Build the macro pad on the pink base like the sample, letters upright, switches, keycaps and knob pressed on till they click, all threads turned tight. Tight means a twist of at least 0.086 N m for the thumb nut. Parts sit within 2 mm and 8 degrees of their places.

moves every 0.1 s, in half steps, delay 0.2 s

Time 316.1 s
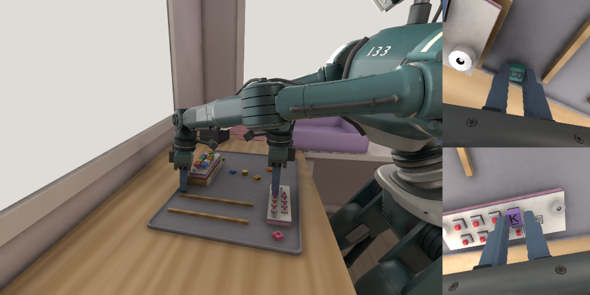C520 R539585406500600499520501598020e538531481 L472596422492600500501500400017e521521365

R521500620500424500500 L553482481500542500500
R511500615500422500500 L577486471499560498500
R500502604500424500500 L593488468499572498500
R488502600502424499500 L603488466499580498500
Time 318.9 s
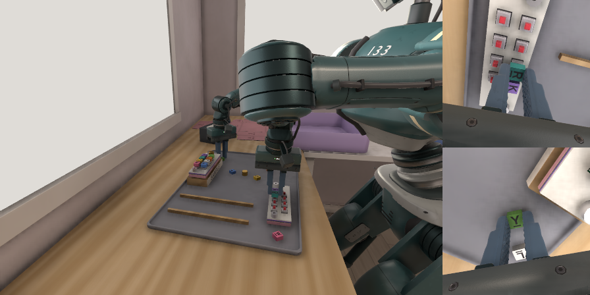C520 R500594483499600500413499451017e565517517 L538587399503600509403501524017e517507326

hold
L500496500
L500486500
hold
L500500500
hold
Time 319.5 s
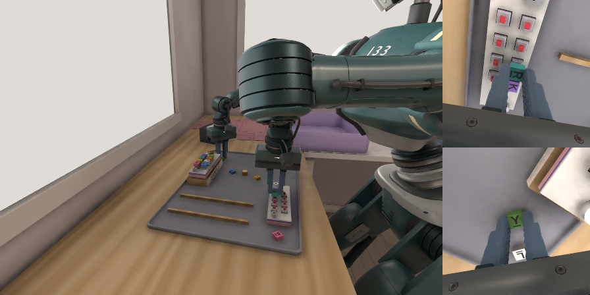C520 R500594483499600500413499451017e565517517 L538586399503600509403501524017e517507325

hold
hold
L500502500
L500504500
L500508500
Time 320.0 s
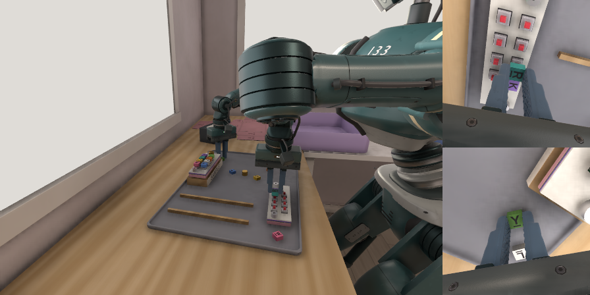C520 R500594483499600500413499451017e565517517 L538586399503600509403501524017e517507325

L500512500
hold
L500504500
hold
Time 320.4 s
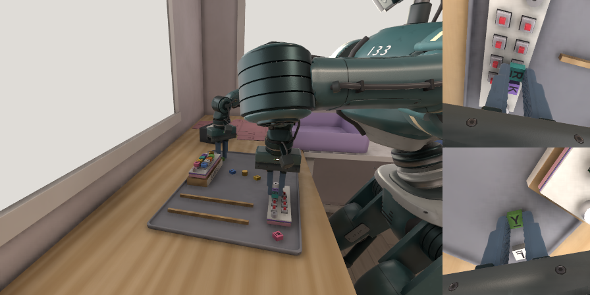C520 R500594483499600500413499451017e565517517 L538588399503600509403501524017e517508326

L500500500
L500500500
L500508500
L500518500
L500518500
hold
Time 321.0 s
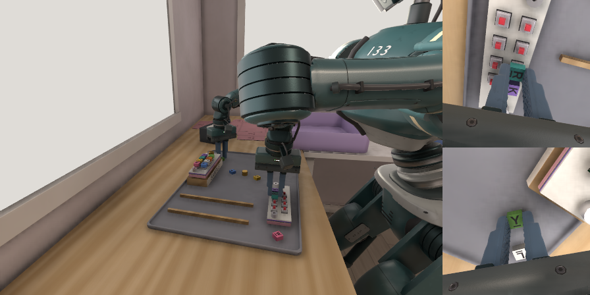C520 R500594483499600500413499451017e565517517 L538588399503600509403501524017e517508326

hold
hold
L500508500
L500502500500500500510
L500500500500500500503
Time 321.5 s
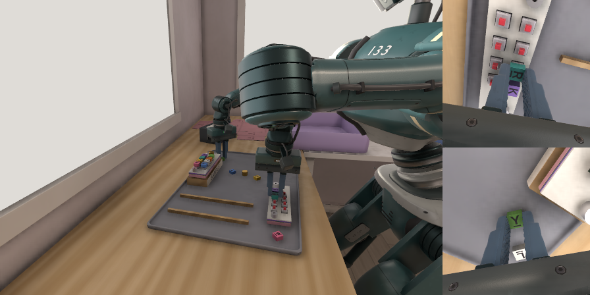C520 R500594483499600500413499451017e565517517 L538588399503600509403501524017e517509326

R500498500 L500498500
R500482500 L500490500
R500462500 L496482495
R500452500 L483478477498500501500
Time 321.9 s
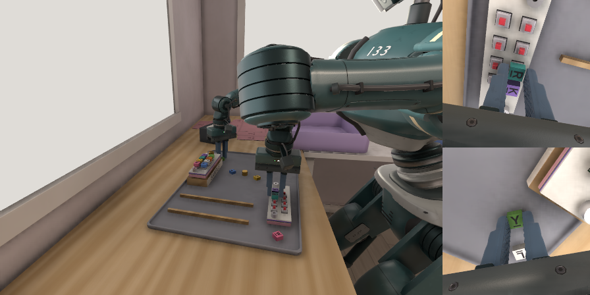C520 R500593483499600500413499451017e565517517 L538588399503600509403501524020e517509326

R502450495499502498500 L466478453496500501508
R512464476499518498500 L449478427494500500500
R527482452500540500500 L436478408492500501500e531470416
R541492425500562500500 L432480402492500503500e538472413
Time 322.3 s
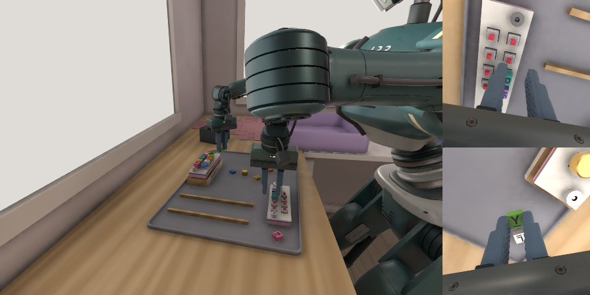C520 R501583482499600499412499453017e566513519 L533583392502600507403501524027e518505319

R551492407500578500500 L433482405494500502500e542482418
R557494400500584500500 L443488421494500500500
R557496400499584498500 L459492443
R556498398499588498500 L478496470496500501500
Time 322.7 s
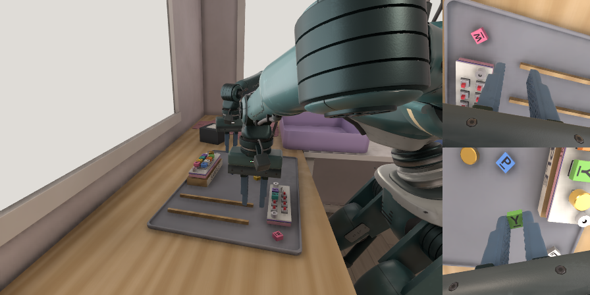C520 R511581465499600500400499501017e565513518 L518579371501600503403501523028e527500300

R556500398500588500500e454508464 L492500490
R555500401500586500500e448506453
R555500401499586498500
R556502398497588499500
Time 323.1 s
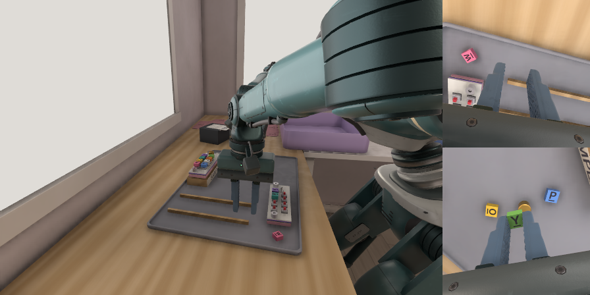C520 R523580442499600500421499562017e556515511 L514578365501600500403501524028e530499295

R556504398498588501500
R555504401500586500500
R554506403499584498500
R546508417500572500500
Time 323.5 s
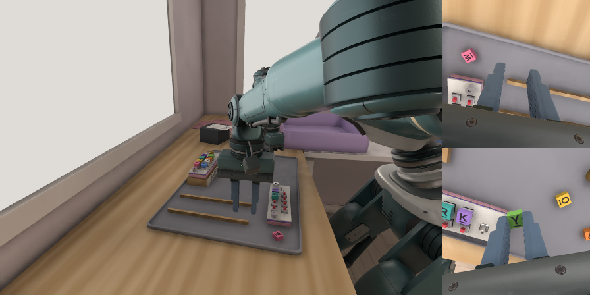C520 R536581420499600500475500597017e544519497 L514578365501600500403501524028e530499295

R533510441500554500500
R517514470500528500500
R505516490
hold
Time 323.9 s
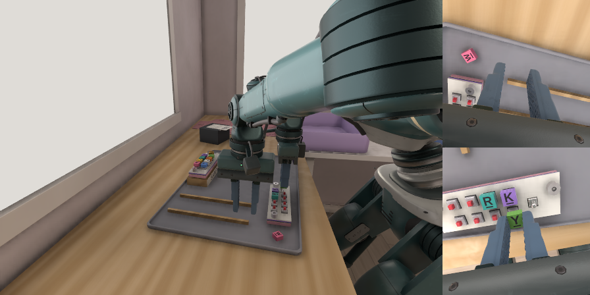C520 R545583404500600500521500598017e536527480 L514578365501600500403501524028e530499295

hold
hold
R501504502498500501500
R501508502497502499500
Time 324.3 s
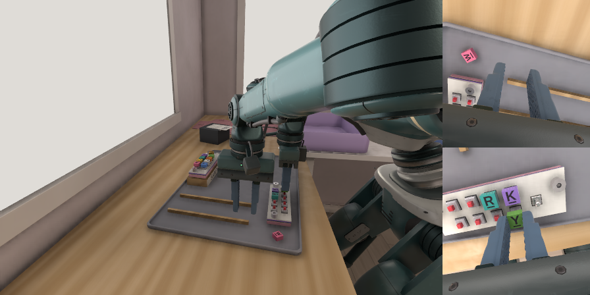C520 R545585403500600500523500597017e536528478 L514578365501600500403501524028e530499295

R500510500
R500512500
R500508500e499496496
hold
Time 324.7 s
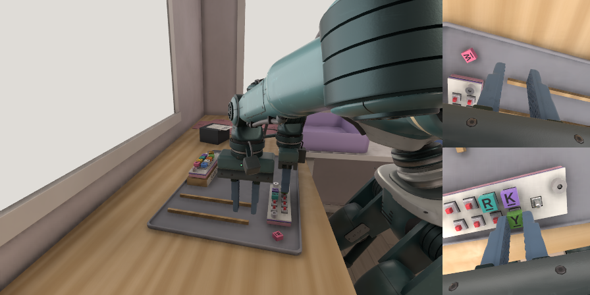C520 R545586403500600499524501597017e537529479 L514578365501600500403501523028e530499295

hold
R500510500
R500518500
R500518500 L500500500
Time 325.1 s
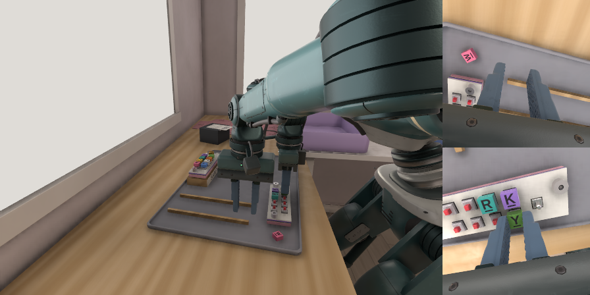C520 R545587403500600499524501597017e537529479 L514578365501600500403501523028e530499295

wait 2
R501508502
R501502502500500500510
R501500502500500500503
R500498500 L497496499
